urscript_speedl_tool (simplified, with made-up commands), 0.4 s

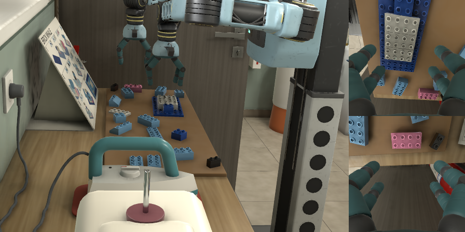R -125 389 1804, 0 100 1, -100 0 -8, 76, tips 18 -46 131, 19 46 131, -19 46 131, -19 -46 131. L -10 406 1599, -1 100 0, -98 -1 -20, 82, tips 18 47 131, 19 -51 131, -19 -43 131, -19 43 131. Base. Camera 506, 2 31 95, 100 -6 0

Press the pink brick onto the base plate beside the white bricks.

right: speedl(in_tool([0.024, -0.002, 0.082, 0.00, 0.00, 0.00]), a=5)
right: rq_move(80)
right: set_thumb([0.000, 0.000, 0.000])
right: set_index([0.000, 0.000, 0.000])
right: set_middle([0.000, 0.000, 0.000])
right: set_ring([0.000, 0.000, 0.000])
left: speedl(in_tool([0.219, 0.112, 0.043, 0.02, 0.00, -0.67]), a=5)
left: rq_move(82)
left: set_thumb([0.000, 0.000, 0.000])
left: set_index([0.000, 0.000, 0.000])
left: set_middle([0.000, 0.000, 0.000])
left: set_ring([0.000, 0.003, 0.000])
set_base([0.000, 0.000, 0.000])
